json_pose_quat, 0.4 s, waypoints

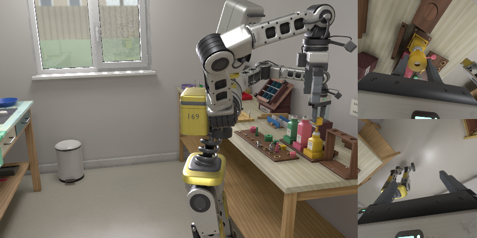R 302 -354 1331, 0 0 -100, 0 -100 0, 110. L 490 359 1055, 1 0 -100, -76 -65 -1, 44. Base. Camera 105 -1325 1534, -18 94 -28, 98 18 -1
{"right": {"position": [0.302, -0.354, 1.331], "rotation": [0.000, -1.000, 0.001, 0.000], "gripper": 0.110}, "left": {"position": [0.490, 0.359, 1.055], "rotation": [0.002, -0.909, 0.417, -0.003], "gripper": 0.044}, "base": [0.000, 0.000, 0.000]}

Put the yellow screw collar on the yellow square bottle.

{"left": {"position": [0.490, 0.359, 1.015], "rotation": [0.002, -0.909, 0.417, -0.002], "gripper": 0.040}}
